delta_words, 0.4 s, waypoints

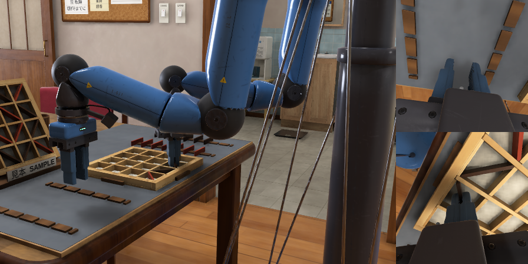R -62 359 1174, 0 100 0, -96 0 -29, 4. L -260 318 919, 0 100 0, 47 0 88, 26. Base. Camera 1120, 0 23 97, 100 -1 0

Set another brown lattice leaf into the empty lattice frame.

R down 9 close 4 L right 0 tipaway 0 B500500500
